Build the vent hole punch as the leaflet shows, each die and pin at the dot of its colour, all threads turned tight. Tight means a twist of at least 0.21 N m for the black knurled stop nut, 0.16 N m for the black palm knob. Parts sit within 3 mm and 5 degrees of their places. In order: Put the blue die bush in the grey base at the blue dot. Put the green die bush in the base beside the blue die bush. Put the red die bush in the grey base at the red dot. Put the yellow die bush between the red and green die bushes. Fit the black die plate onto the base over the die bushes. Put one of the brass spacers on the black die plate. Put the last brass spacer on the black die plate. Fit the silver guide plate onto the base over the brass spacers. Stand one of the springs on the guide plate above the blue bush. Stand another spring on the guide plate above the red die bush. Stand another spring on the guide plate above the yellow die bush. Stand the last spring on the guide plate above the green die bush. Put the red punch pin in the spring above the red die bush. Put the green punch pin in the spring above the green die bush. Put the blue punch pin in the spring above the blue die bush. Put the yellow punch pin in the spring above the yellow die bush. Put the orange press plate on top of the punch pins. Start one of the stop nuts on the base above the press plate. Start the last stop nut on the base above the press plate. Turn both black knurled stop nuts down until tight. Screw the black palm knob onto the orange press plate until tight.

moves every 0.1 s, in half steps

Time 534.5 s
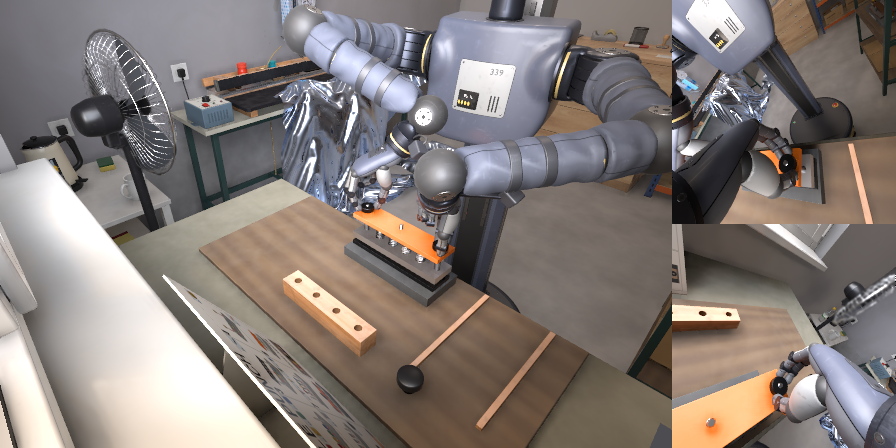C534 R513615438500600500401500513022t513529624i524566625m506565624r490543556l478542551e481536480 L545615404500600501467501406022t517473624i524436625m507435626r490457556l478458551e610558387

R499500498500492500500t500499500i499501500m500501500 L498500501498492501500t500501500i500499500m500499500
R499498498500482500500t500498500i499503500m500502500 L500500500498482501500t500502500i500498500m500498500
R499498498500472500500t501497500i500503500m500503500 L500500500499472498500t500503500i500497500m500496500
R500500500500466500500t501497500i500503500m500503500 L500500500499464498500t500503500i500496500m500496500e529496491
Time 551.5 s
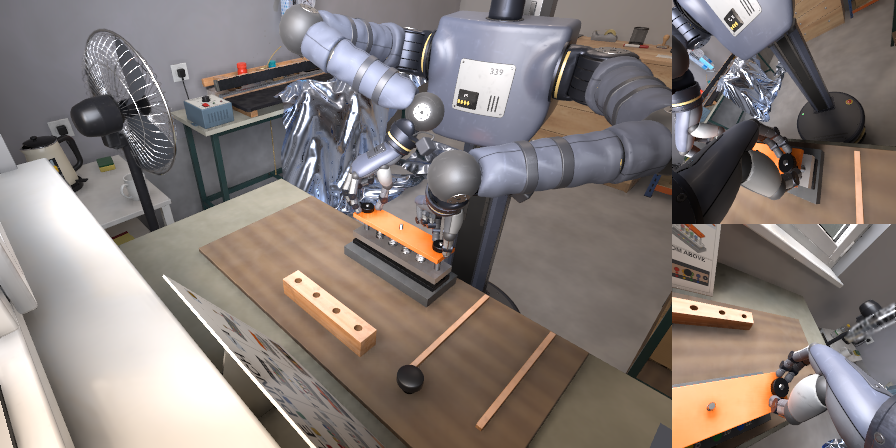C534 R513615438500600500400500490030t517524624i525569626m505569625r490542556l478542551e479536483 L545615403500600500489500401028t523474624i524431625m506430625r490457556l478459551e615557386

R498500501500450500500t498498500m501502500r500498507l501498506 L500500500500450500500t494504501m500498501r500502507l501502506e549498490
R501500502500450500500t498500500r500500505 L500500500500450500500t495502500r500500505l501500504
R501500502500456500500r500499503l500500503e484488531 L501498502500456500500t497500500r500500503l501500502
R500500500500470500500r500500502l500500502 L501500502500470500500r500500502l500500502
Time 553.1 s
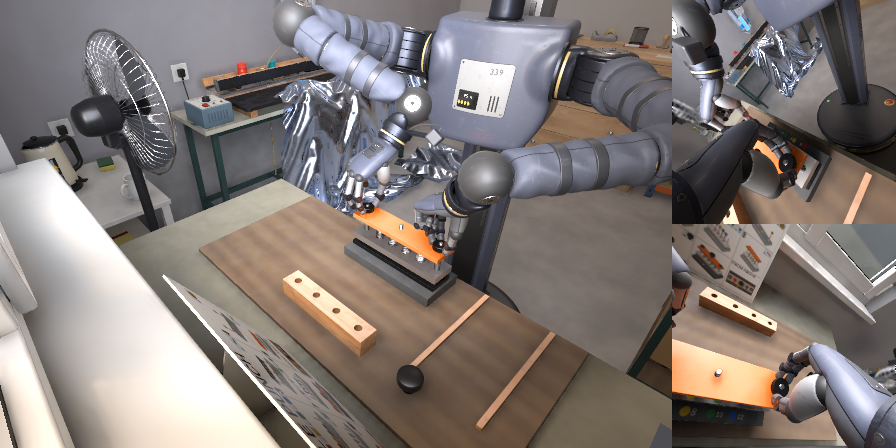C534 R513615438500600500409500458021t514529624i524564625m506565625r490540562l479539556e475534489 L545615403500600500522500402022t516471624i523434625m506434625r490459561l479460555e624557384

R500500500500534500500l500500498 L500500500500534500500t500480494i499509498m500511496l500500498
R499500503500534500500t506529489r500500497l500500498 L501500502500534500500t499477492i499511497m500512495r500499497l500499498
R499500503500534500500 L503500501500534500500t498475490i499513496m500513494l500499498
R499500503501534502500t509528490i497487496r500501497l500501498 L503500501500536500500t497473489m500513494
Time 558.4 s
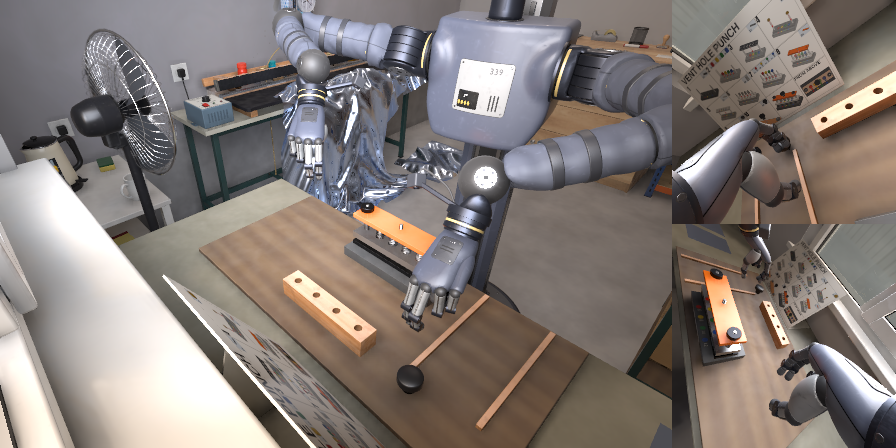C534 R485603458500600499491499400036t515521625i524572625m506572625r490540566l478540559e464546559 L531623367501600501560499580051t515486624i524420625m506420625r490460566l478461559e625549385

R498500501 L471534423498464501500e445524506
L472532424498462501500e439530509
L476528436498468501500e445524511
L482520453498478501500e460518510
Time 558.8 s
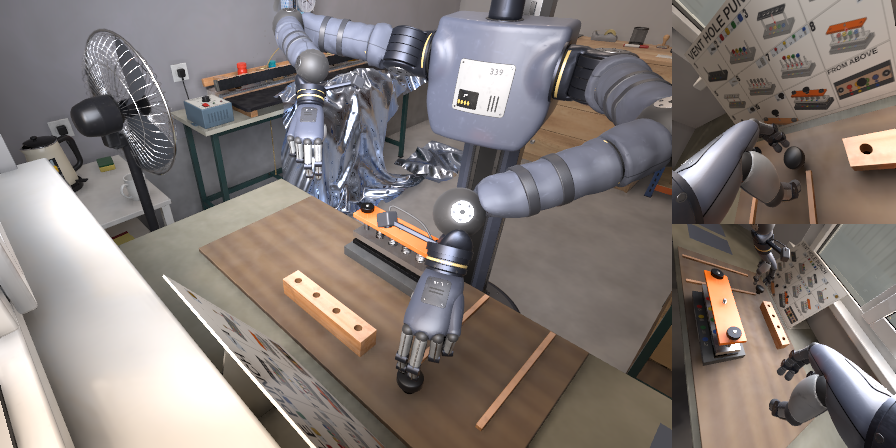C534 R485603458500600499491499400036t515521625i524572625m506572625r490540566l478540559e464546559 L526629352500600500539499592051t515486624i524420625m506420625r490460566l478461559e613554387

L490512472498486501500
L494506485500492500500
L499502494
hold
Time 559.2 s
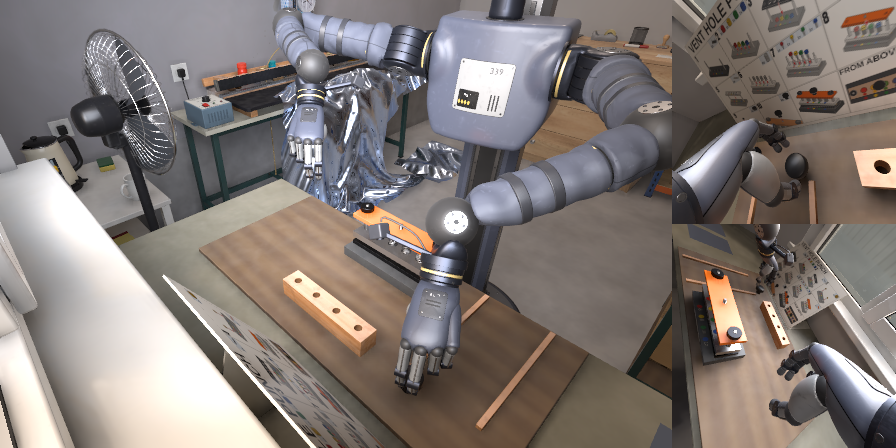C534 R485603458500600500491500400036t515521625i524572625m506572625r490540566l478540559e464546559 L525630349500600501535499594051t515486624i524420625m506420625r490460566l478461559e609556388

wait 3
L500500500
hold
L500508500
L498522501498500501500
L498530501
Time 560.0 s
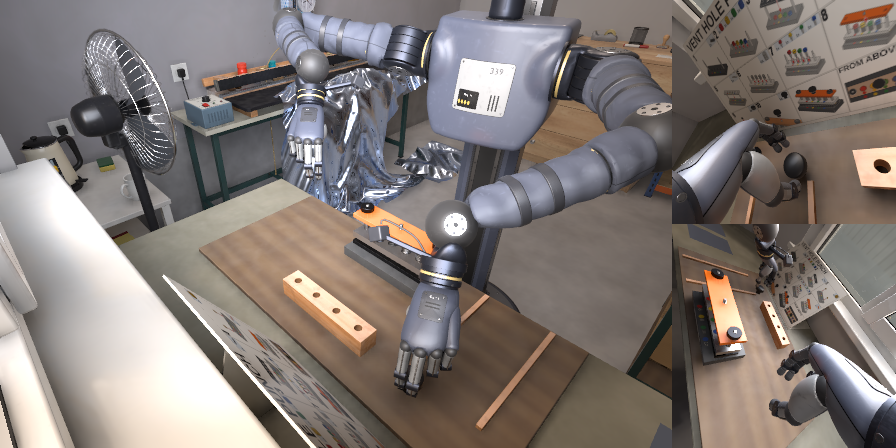C534 R485603458500600499491500400036t515521625i524572625m506572625r490540566l478540559e464546559 L525632349500600500535500594051t515486624i524420625m506420625r490460566l478461559e609558388

L498530501t500499500i500501500m500501500
L500522500t500494500i500505500m500505500
L500510500
L500502500i500505500m500505500
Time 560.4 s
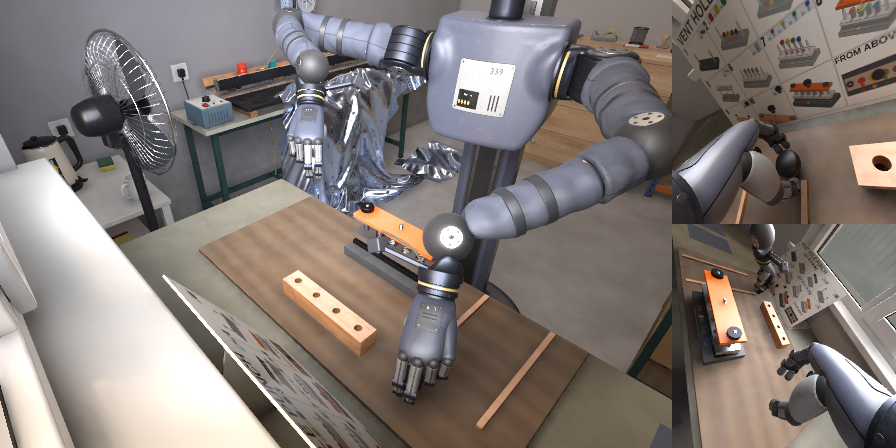C534 R485603458500600500491500400036t515521625i524572625m506572625r490540566l478540559e464546559 L524637349500600500535500594043t515482624i524424625m506424625r490460566l478461559e608560388

Lt500497500i500505500m500505500
Lt500497500
hold
Lt500496500
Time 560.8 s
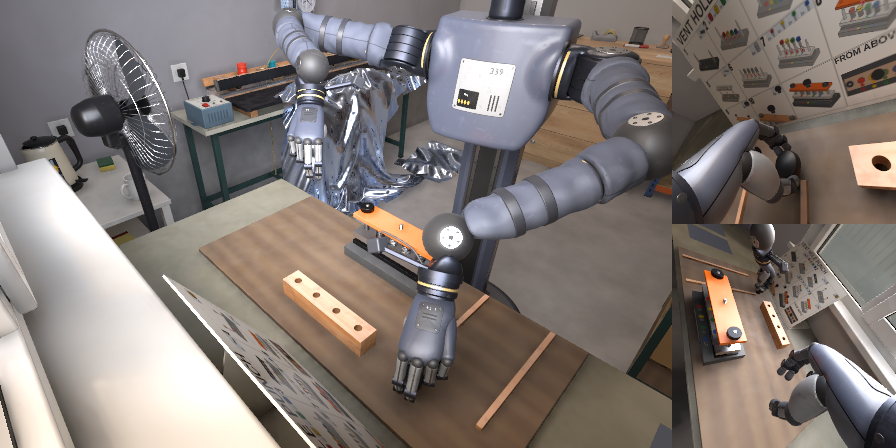C534 R485603458500600499491500400036t515521625i524572625m506572625r490540566l478540559e464546559 L524637349500600500535500594036t515480624i524428625m506428625r490460566l478461559e608561388

L501488502t500488498i499505499m500506498r500500497l501499498
L502470504t501482496i499509498m500509497
L502456526t501485496i499508498m500508497r500500497l501500497
L504452559t501486497i499508498m500509497r500500497l500500498e512458496
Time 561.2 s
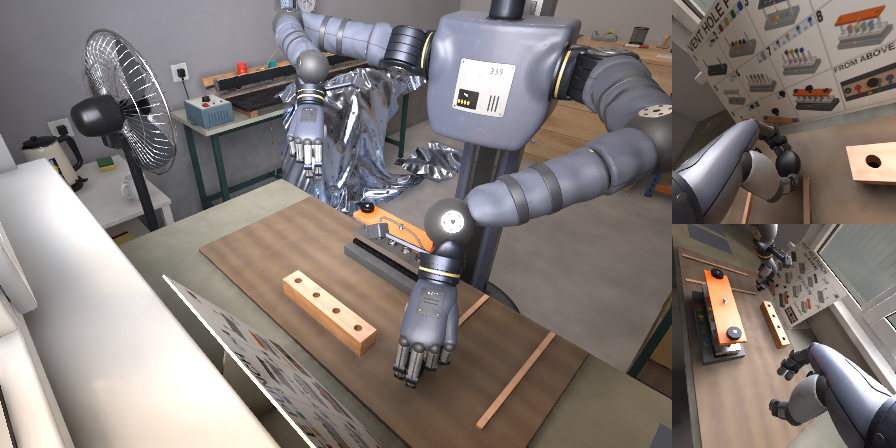C534 R485604458500600500491500400036t515521625i524572625m506572625r490540566l478540559e464546559 L525631353499600500535500594033t515477624i524429625m506428625r490460563l479460557e610558387

L506456585t501489498i499507499m500508498r500500497l500500498
L508458593t501490498i499506499m500507498r500500497l500500498
L507460596i499505499m499506499r500500497l501499498
L505458597t500491498i499504499m499505499l500499498
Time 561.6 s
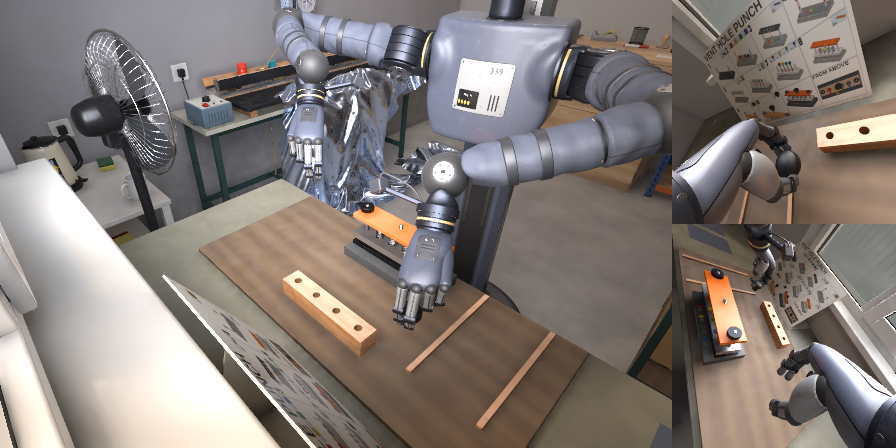C534 R485603458500600500491500400036t515521625i524572625m506572625r490540566l478540559e464546559 L526622372499600499535501594034t515478624i524430625m506429625r490460560l479460554e612550387

L506458598501500497500t500492499m500504499r500499497l500499498e490466507
L506458598t500493499i500503500l500500498e487462509
L506458598t500494499l500499498e480470510
L506458598m500503499r499498499e477472512
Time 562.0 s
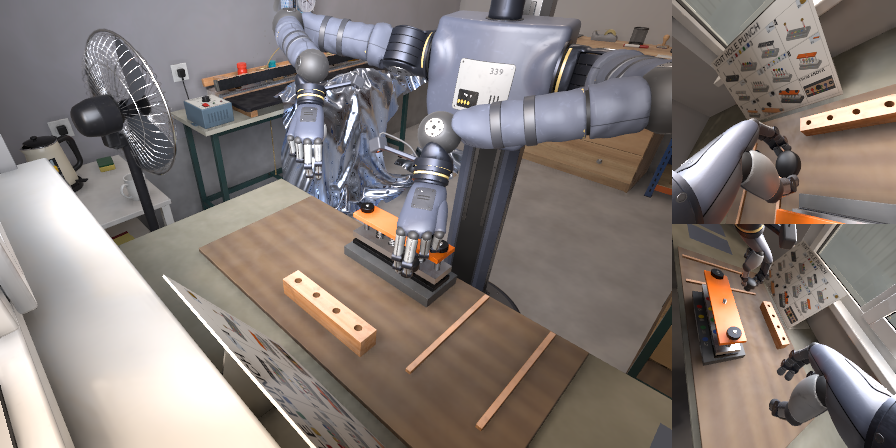C534 R485603458500600499491500400036t515521625i524572625m506572625r490540566l478540559e464546559 L527613393500600499534501594034t515479624i524430625m506429625r490459557l478459552e610543389

L506462598t500494499r499498500l500499500e472472515
L506460598t500495499i500502499r500499501l500500501e469470518
L505462597t500496500m500502500r500500502l501501502e465472520
L505464592i500501500r500501502e462474522
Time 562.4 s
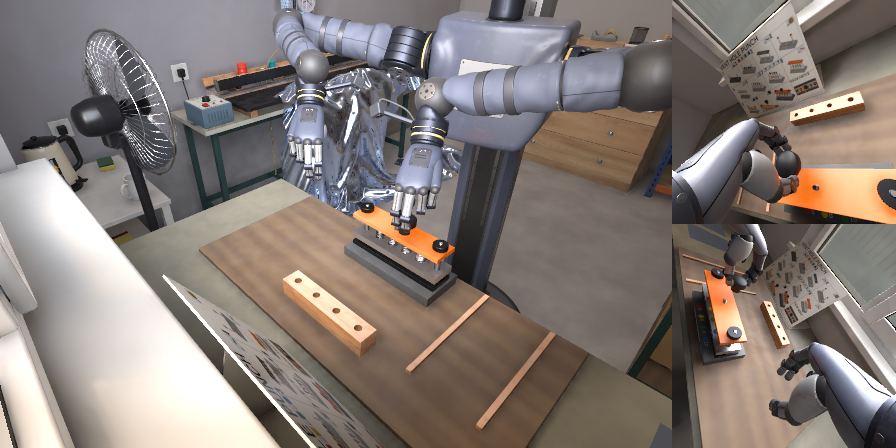C534 R485603458500600500491500400036t515521625i524572625m506572625r490540566l478540559e464547559 L529605413500600499535501594035t515479624i524430625m506429625r490458558l479459553e603537392

L505482570t501495500i499502500l501501502e470486516
L503508537t501494499m500503499l500500501e480502508
L501520511t501495499e488508504
L501516502t500497499i500502499m500502499r500500501
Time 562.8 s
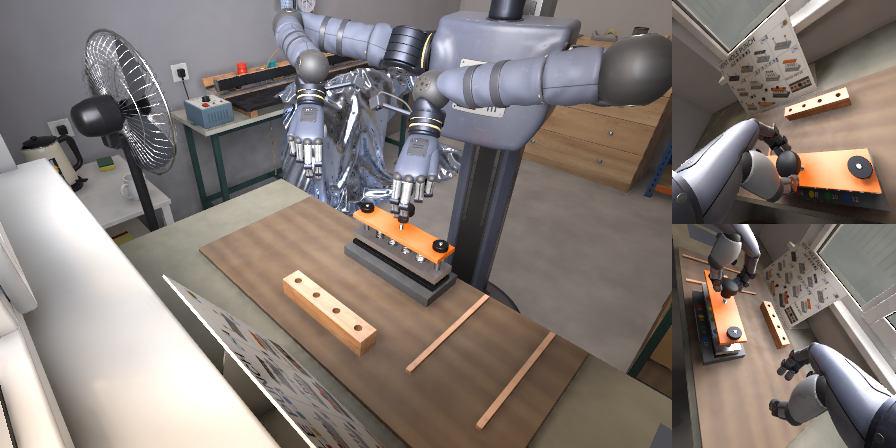C534 R485604458500600500491500400036t515521625i524572625m506572625r490540566l478540559e464546559 L529606421500600499534500594035t516479624i524429625m506429625r490459559l478459554e598536395

L501508502t500498500i500501500l501501501
Lr500500502l501501502
L500500500t500494499i500502500m500502499
Lr500500499l500500499
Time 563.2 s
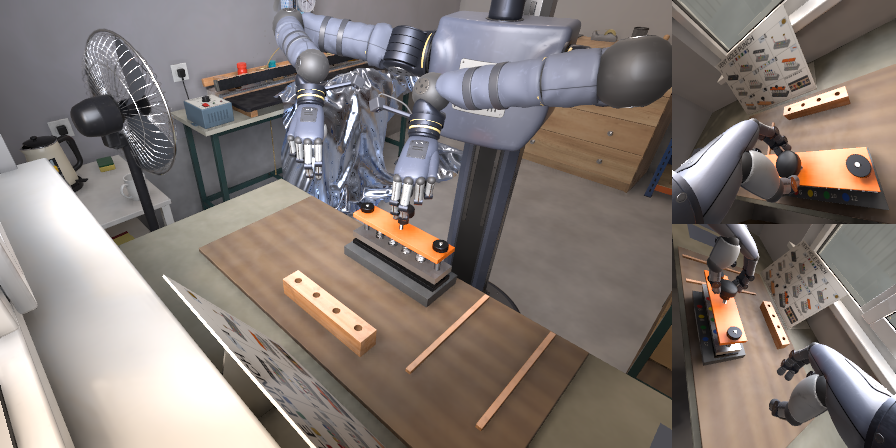C534 R485603458500600499491499400036t515521625i524572625m506572625r490540566l478540559e464546559 L529606421500600500535500594035t516479624i524429626m506429625r490459561l479460556e598537395

Lm500503500
Lr500500499
hold
Lt500496499l501500501
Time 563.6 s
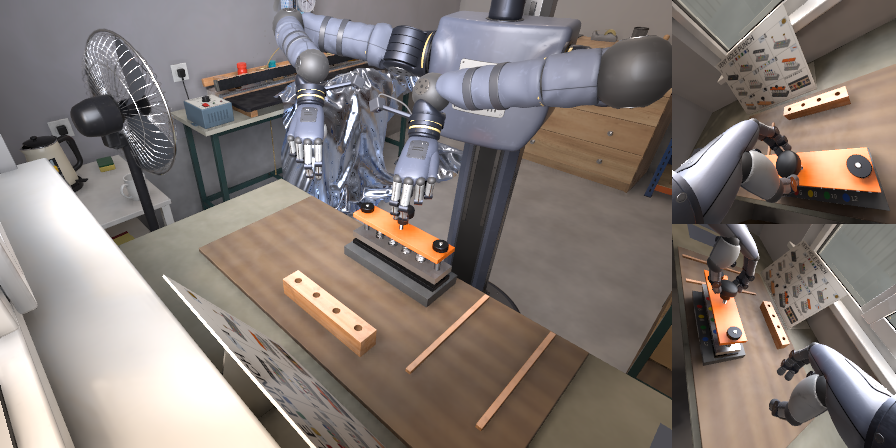C534 R485603458500600499491500400036t515521625i524572625m506572625r490540566l478540559e464546559 L529606421500600500535500594035t516479624i524429626m506429626r490459560l478460554e598537395

Lt500497500r500500501
Lt500498500m500502499r500500502l500500502
L497500499501502502500
L497504499i500501500r500500502
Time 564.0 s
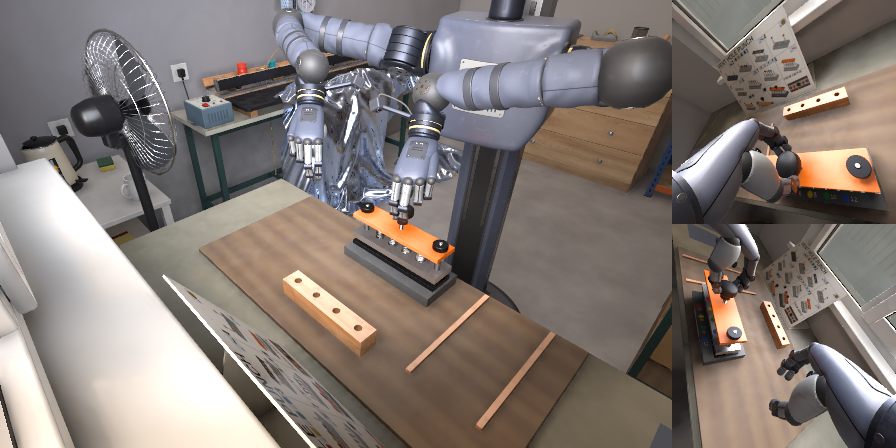C534 R485603458500600499491500400036t515521625i524572625m506572625r490540566l478540559e464546559 L529606421500600500535500594036t515480625i524430625m506429625r490459562l478460556e598537395

L500508500l501500501
L500510500
L500510500
L500510500
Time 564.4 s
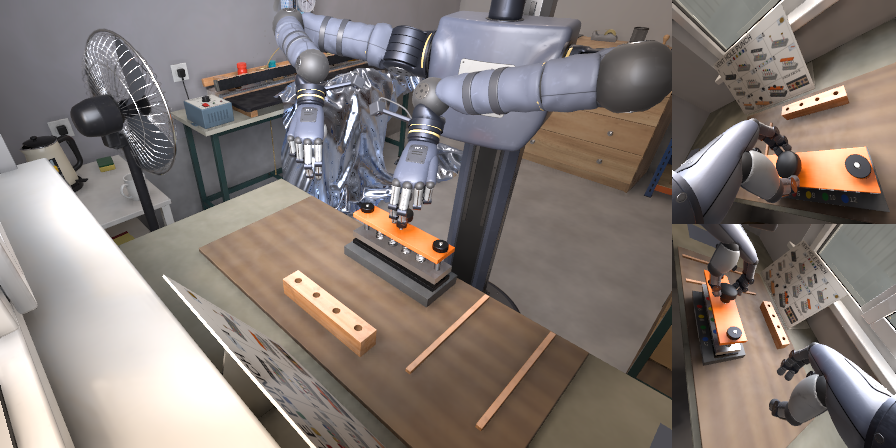C534 R485603458500600499491500400036t515521625i524572625m506572625r490540566l478540559e464546559 L529609421500600500535500594036t515480625i524429626m506429625r490459563l479460557e598538395

L500508500
L500504500
hold
hold
L502502499500512500500
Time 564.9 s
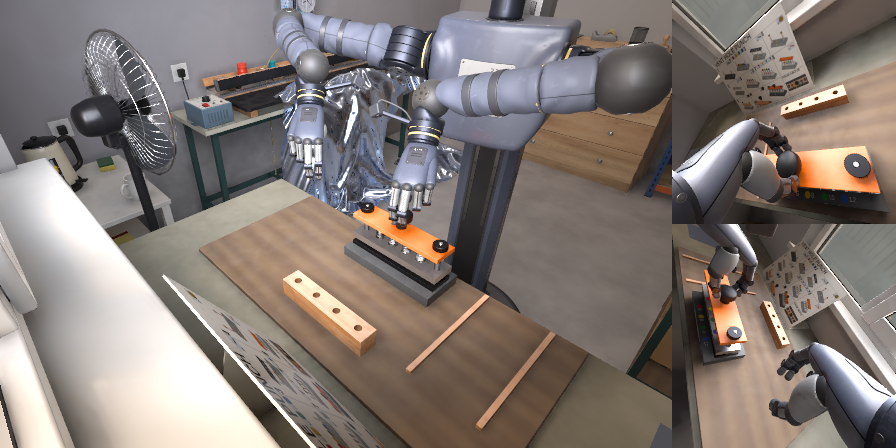C534 R485603458500600499491499400036t515521625i524572625m506572625r490540566l478540559e464546559 L529609421500600500536500593036t516480625i524429626m506429625r490459563l479460557e597539395

L500502500500528500500l500500501
L500502500500560500500
L500502500500592500500e581498469
L503502501500608500500t499496499
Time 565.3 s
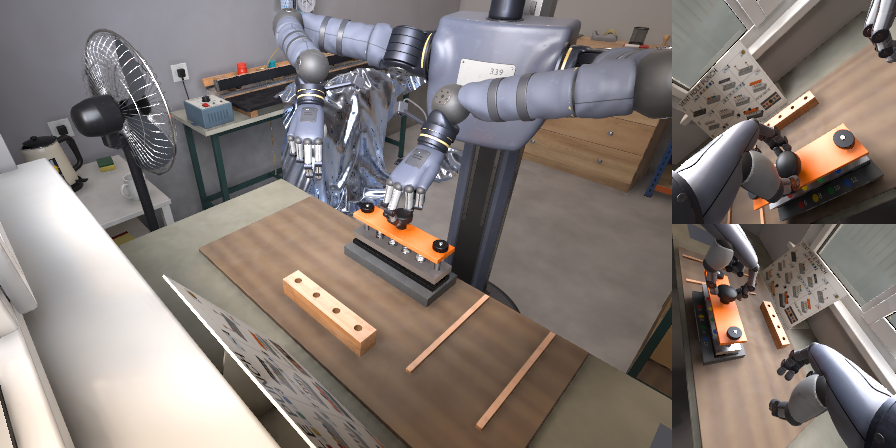C534 R485603458500600499491499400036t515521625i524572625m506572625r490540566l478540559e464546559 L529609421500600500577500564035t516480625i524429626m506429625r490459563l479460558e608539390

L503500501500608500500m500501500l500500499
L500502500502596499500e563494487
L500502500503582501500t499496500i499503500m500503500r500500499e539482498
L500500500501574502500t499494499i499504499l501500499
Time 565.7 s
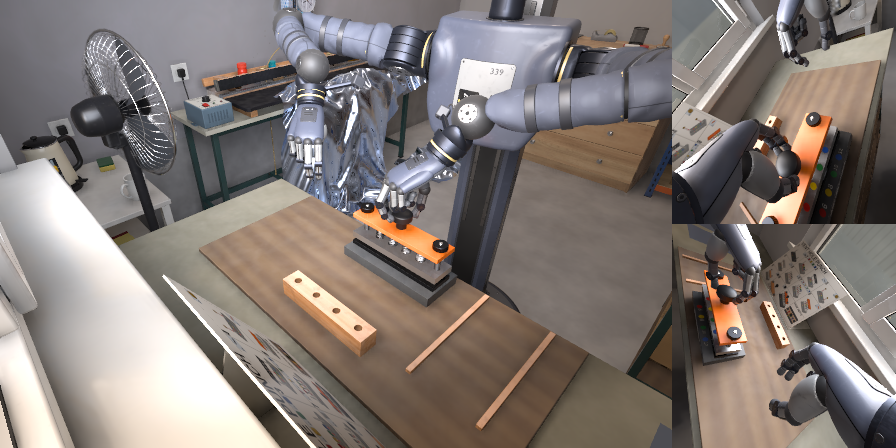C534 R485603458500600499491499400036t515521625i524572625m506572625r490540566l478540559e464546559 L529609421501600500600499502035t516479624i524429626m506429626r490459563l478460557e621537387

L500502500501568502500r500500498l501500498
L500502500500566500500t499495499i500502499
L500500500500566500500t499496500m500502500e504566487
L500500500500572500500e499604485
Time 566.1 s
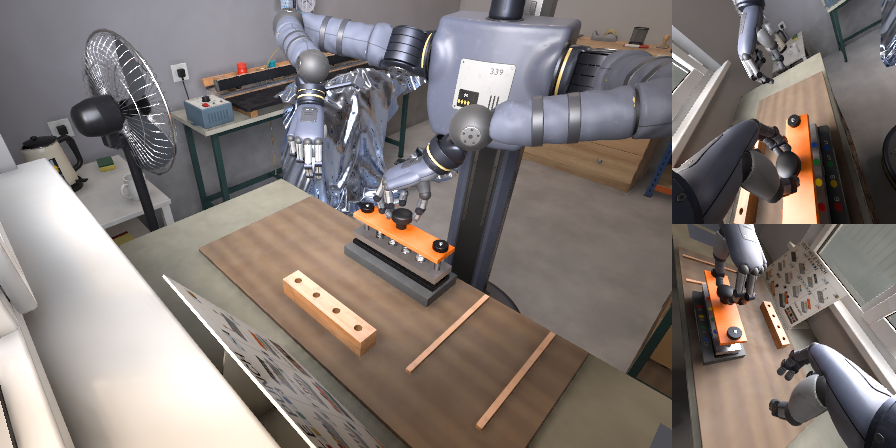C534 R485603458500600499491499400036t515521625i524572625m506572625r490540566l478540559e464546559 L529609421501600500589499455035t516480625i524430625m506429626r490459561l479460555e623543386

L500502500501582502500l500500501e482618491
L500502500500592500500t499496499m500501499r500500501
L500502500500602500500t499497499i500501500
L500502500500610500500r500500502l500500501
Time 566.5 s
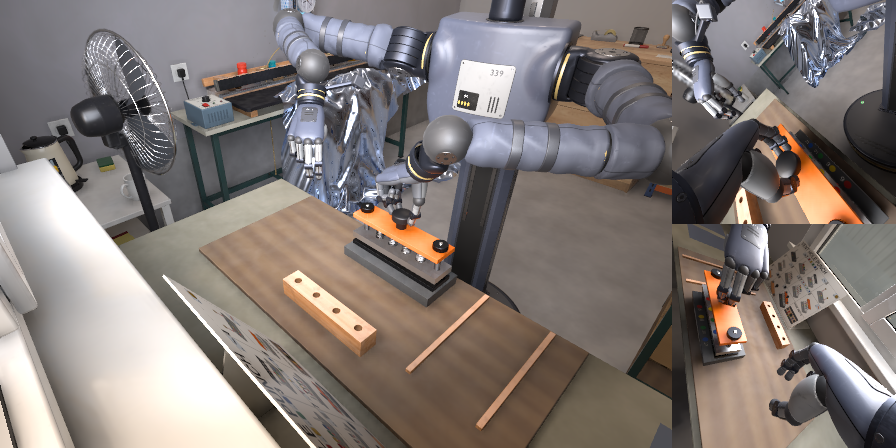C534 R485603458500600499491499400036t515521625i524572625m506572625r490540566l478540559e464547559 L529610421500600500540500408035t516480624i524429625m506429625r490459562l479460556e615561386

L500502500500612500500
L501500502500602500500t499493499i499503500m500503500r499500500e409500534
L501500502498562501500t499492499r500500498l500500498
L498500501497522499500t499491499r500500497
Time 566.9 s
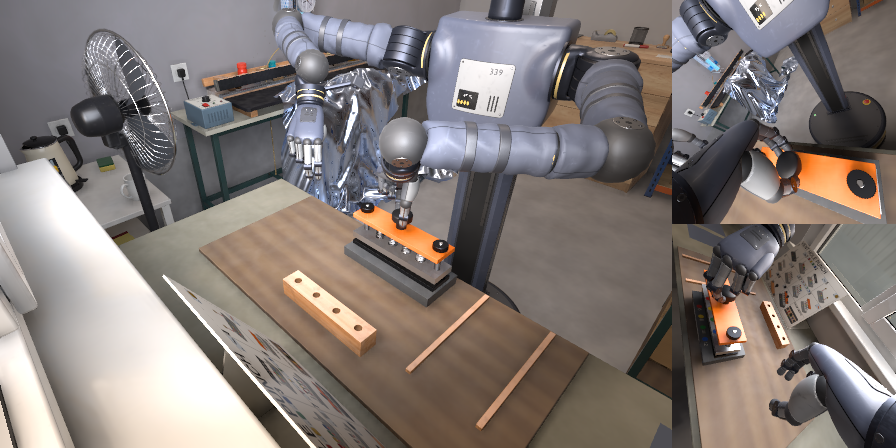C534 R485604458500600500491500400036t515521625i524572625m506572625r490540566l478540559e464546559 L529610421499600501484501401035t516480624i524430626m506430626r490459562l478460556e599563391

L500500500497504499500t498492499l501499498
Lt498494499i500502499m500502499r500499498
Lt499496500i500501500m500501500r500499499
Lt500499500r500500501l500501500
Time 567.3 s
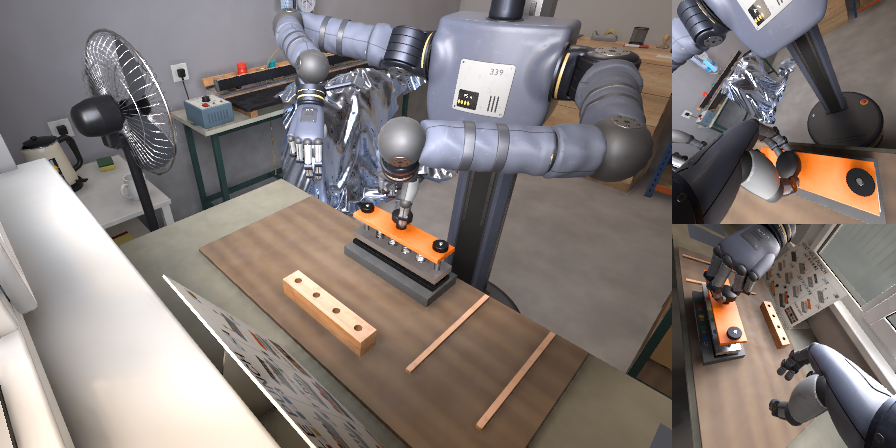C534 R485603458500600500491500400036t515521625i524572625m506572625r490540566l478540559e464546559 L529609421500600501483501401035t516480625i524430626m506429626r490458560l479459554e599563392

Lt501501500i500499500m500499500
Lt500502500i500498500m500498500
Lt500503500i500496500m500496500
Lt500504500i500494500m500494500l500500501
Lt500506500i500492500m500493500r500500502l500500502
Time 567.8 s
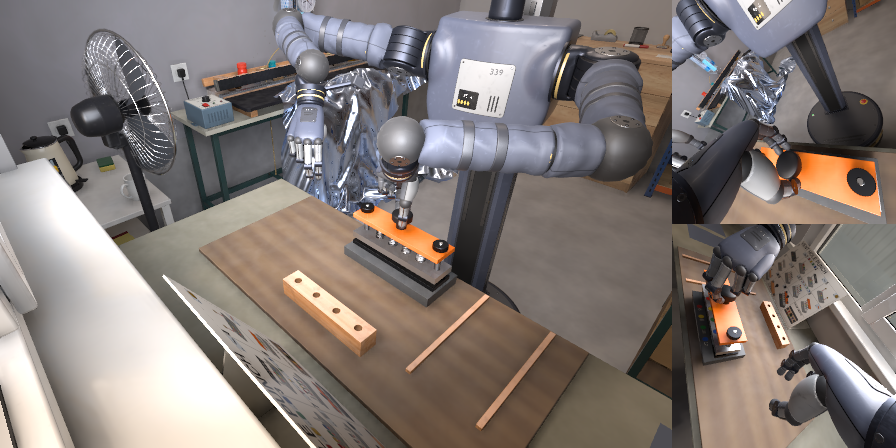C534 R485603458500600499491500400036t515521625i524572625m506572625r490540566l478540559e464546559 L529610421500600500483500401044t516484625i524425626m506424626r490459561l478460555e599563392

Lt499503500r500501503
Li500497500l500500502
L500500500r500501503l500500502
L497500506500498500500
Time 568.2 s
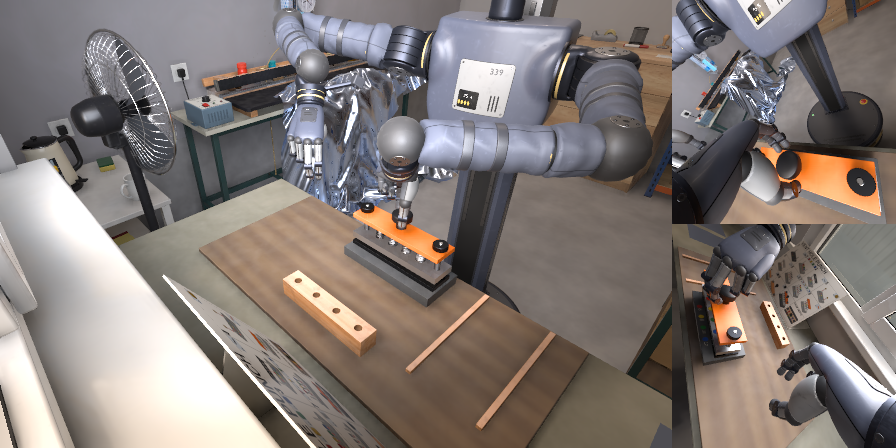C534 R485603458500600499491500400036t515521625i524572625m506572625r490540566l478540559e464546559 L529610421500600500483500401051t515486625i524420626m506420626r490460564l478461558e599563392

L482502525500494500500l500500502
L473504543500488500500r500500501
L479502551500484500500t500499500l501500501
L498502553500484500500t500494500
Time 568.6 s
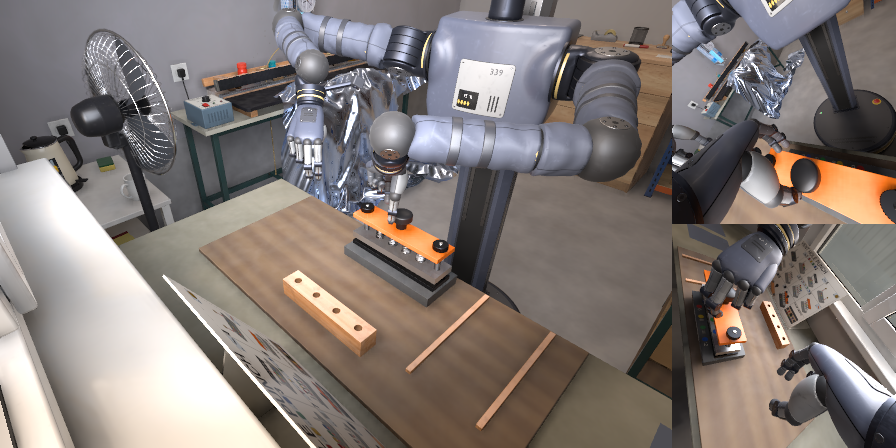C534 R485604458500600500491500400036t515521625i524572625m506572625r490540566l478540559e464546559 L524610429500600500492500400058t511493624i524420626m506420626r490460566l479461559e596564393

L520502544500484500500t503490500e523496488
L537500528502484499500t506489500m500500499e540500481
L545500504502482499500t510492500e552500478
L543502478500482500500t511498500
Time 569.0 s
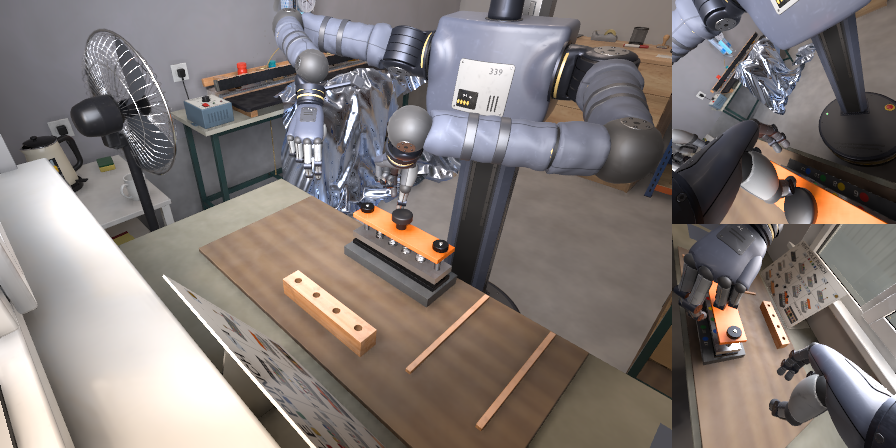C534 R485603458500600499491499400036t515521625i524572625m506572625r490540566l478540559e464546559 L531610434500600500503500400041t513477623i524420626m506421625r490460566l479461559e602563390

L526504459500482500500t509503501
L505504453502482499500t505508501
L480504456502482499500t501509501
L463502467500484500500t497509500
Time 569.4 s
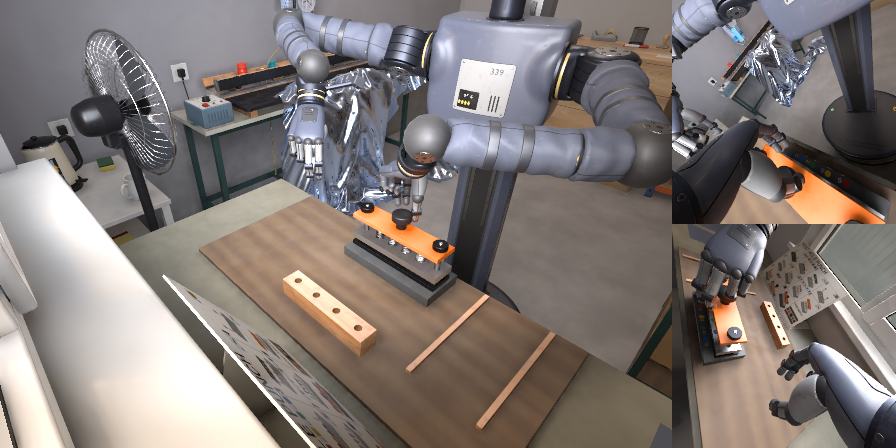C534 R485603458500600499491500400036t515521625i524572625m506572625r490540566l478540559e464546559 L531610426501600501516500401047t526482624i524420626m506421625r490460566l479461559e608564388

L453502488498484501500t494508500
L450502508500486500500t493504500
L461502529501486502500t492498500e475492508
L476502544501486502500t491491501e487496505
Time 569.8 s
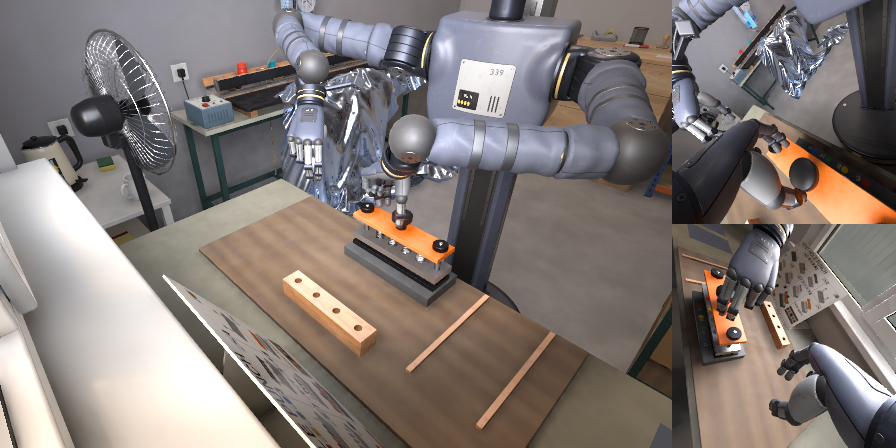C534 R485604457500600500491500400036t515521625i524572625m506572625r490540566l478540559e464546559 L522610427500600500527500404062t515498624i524420626m506421625r490460566l479461559e603563390

L502502551500484500500t493486500e505496497
L523502544502484499500t500485500
L541502522502484499500t507486501
L547502496500482500500t510493501
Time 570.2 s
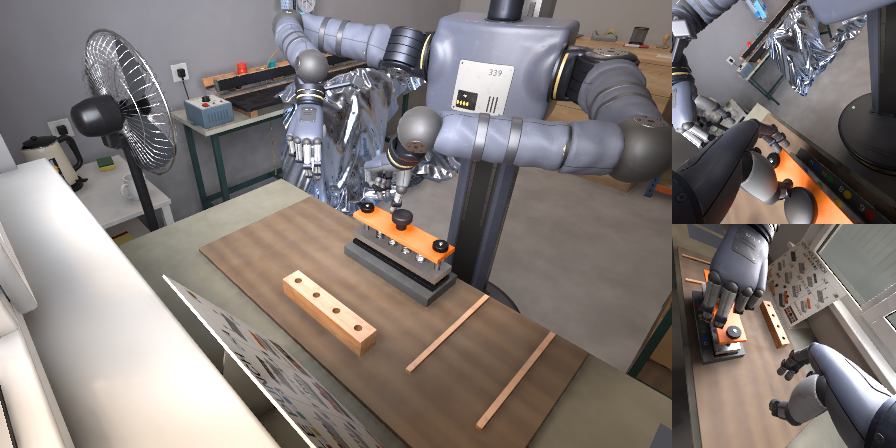C534 R485603458500600499491499400036t515521625i524572625m506572625r490540566l478540559e464547559 L526610434500600500537500407042t507477623i524420626m506421625r490460566l479461559e606562389

L539502471500482500500t510500501
L522504455500482500500t509506501
L497506450500482500500t506512502
L477506451500482500500t500516502
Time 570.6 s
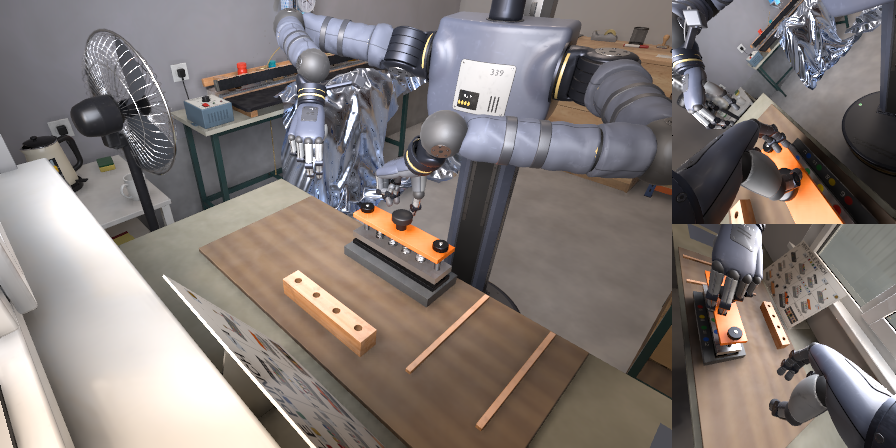C534 R485603458500600499491499400036t515521625i524572625m506572625r490540566l478540559e464547559 L529610427500600500548500413040t527475623i524420626m506421625r490460566l479461559e614562386

L460506467501484502500t494516502
L450506486501484502500t489513501e472496508
L452506511500486500500t487503500e464490509
L462504531500486500500t491494500
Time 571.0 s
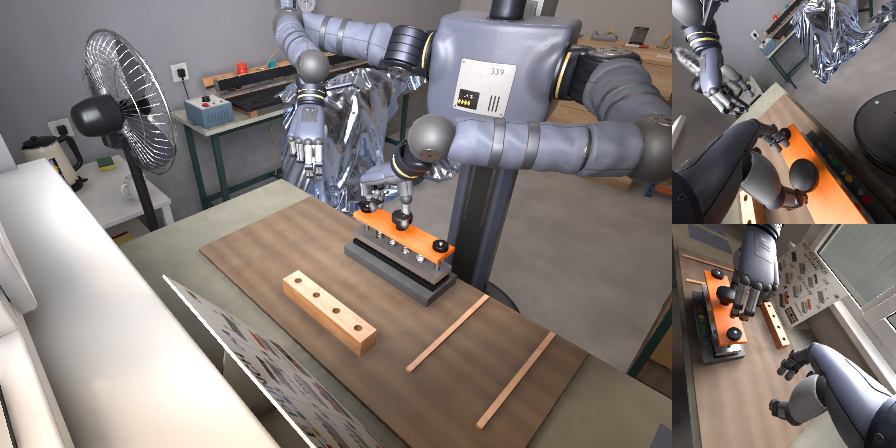C534 R485604457500600500491500400036t515521625i524572625m506572625r490540566l478540559e464546559 L521611424500600500558499419065t515500624i524420626m506421625r490460566l479461559e610561387

L485504544501486502500t492488500
L507502548501484502500t499485500
L531502534502482499500t507484501
L546502515502482499500t511489501
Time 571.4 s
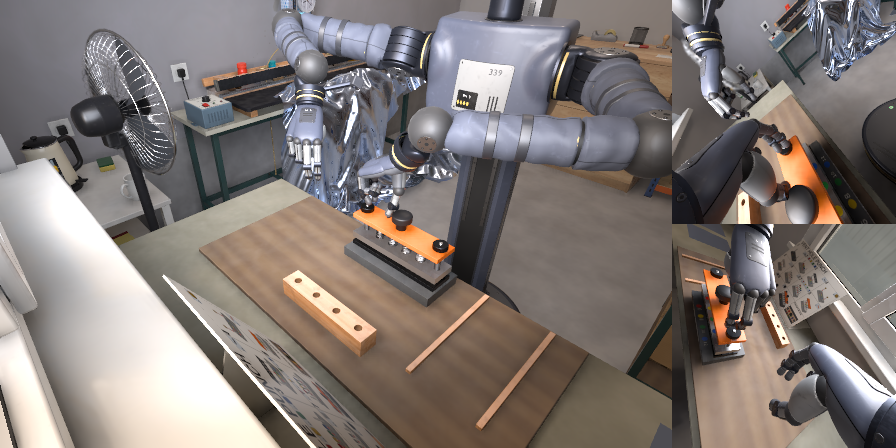C534 R484604458501600499491500400036t515521625i524572625m506572625r490540566l478540559e464547559 L521610432500600500567500425042t503477622i524420626m506421625r490460566l479461559e610559387

L548504489502482499500t515499502
L539506466500482500500t511507502
L519506450500482500500t508513502e537492492
L504506444500484500500t502517502
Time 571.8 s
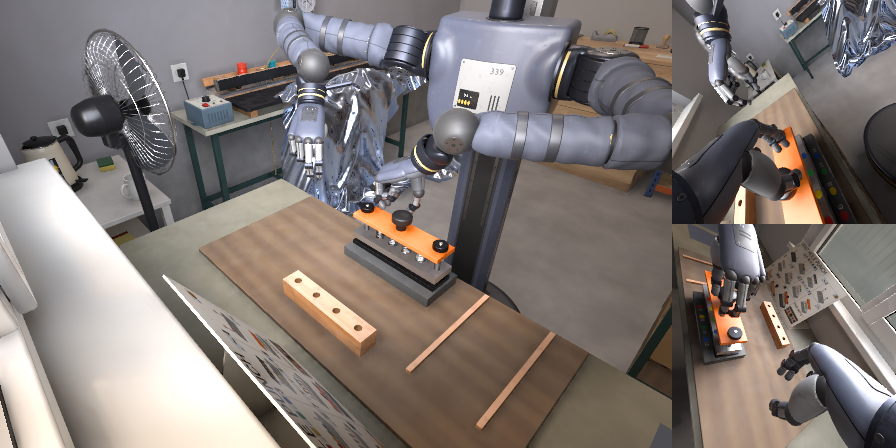C534 R485603458500600499491499400036t515521625i524572625m506572625r490540566l478540559e464546559 L528610426500600500575500434041t526477623i524420626m506421625r490460566l479461559e619558385

L503502453t496516502
L509500470t492512501
Lt493505500
L504498498t495498500
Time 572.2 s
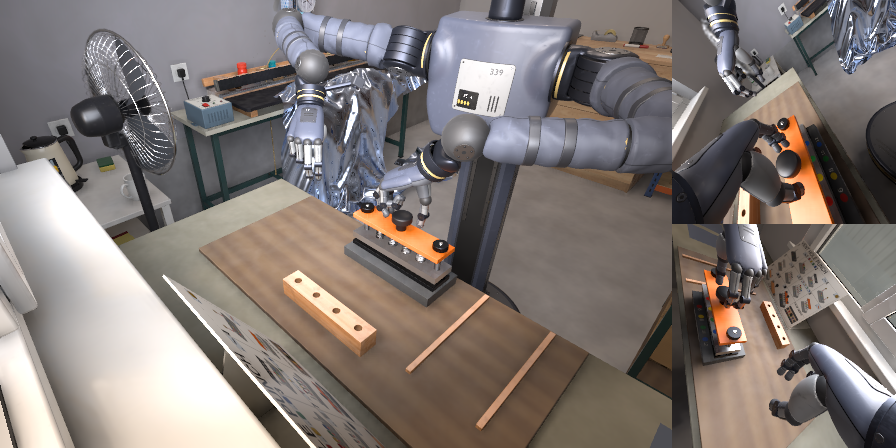C534 R485604458500600500491500400036t515521625i524572625m506572625r490540566l478540559e464546559 L529611421500600500577500436055t518491625i524420626m506421625r490460566l479461559e623558385

Lt496495500
L500500500
hold
hold
hold
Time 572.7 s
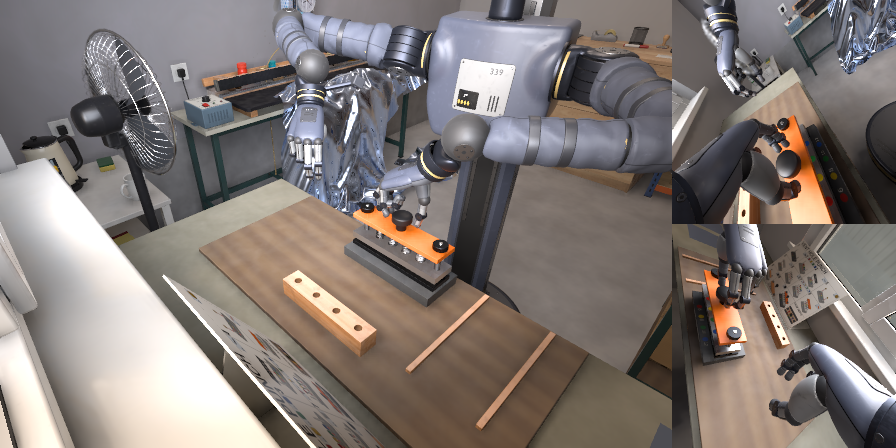C534 R485603458500600500491500400036t515521625i524572625m506572625r490540566l478540559e464546559 L529611421500600500577500436050t515486625i524420626m506421625r490460566l479461559e623558385

L503500501500492500500i500501500
L505500502500480500500t501495500i500503500m500502500
L505500502500460500500t500498500i500502500e520460499
L501500502500440500500t500495500i500503500m500502500
